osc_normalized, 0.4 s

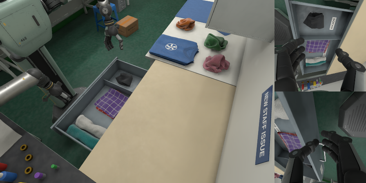R 325 -127 757, 29 16 -95, -96 5 -28, 7, tips 0 -12 145, 23 11 147, 0 12 146, -23 10 147. L 483 296 951, 26 -20 -95, 97 5 25, 79, tips 0 49 145, 23 -47 147, 0 -47 147, -23 -48 147. Base. Camera 1054 -358 1592, -32 49 -81, 87 49 -4

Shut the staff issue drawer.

[-0.029, 0.056, -0.208, -0.005, -0.206, -0.033, 1.00, 0.000, 0.025, 0.000, 0.000, -0.027, 0.001, 0.000, -0.030, 0.000, 0.000, -0.025, 0.001, 0.000, 0.000, 0.000, 0.000, 0.000, 0.000, -0.26, 0.000, 0.000, 0.000, 0.000, 0.000, 0.000, 0.000, 0.000, 0.000, 0.000, 0.000, 0.000, 0.000, 0.000, 0.000]
